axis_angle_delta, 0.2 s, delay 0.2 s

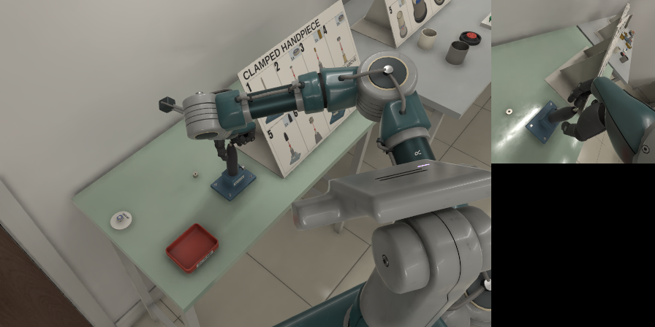R 581 -29 137, -1 0 -100, 60 -80 0, 38, tips 15 20 124, 24 73 125, 6 74 125, -10 40 66, -21 39 60. Base. Camera -31 193 864, 59 -25 -77, -42 -91 -3

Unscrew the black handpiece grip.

position: 0.0 0.0 -2.4; rotation: 0.74 -0.31 0.60 0.1; gripper: 3.8; thumb: 0.0 0.0 0.0; index: 0.0 0.0 0.0; middle: 0.0 0.0 0.0; ring: 0.0 0.0 0.0; little: 0.0 0.0 -0.1
base: 0.0 0.0 0.0
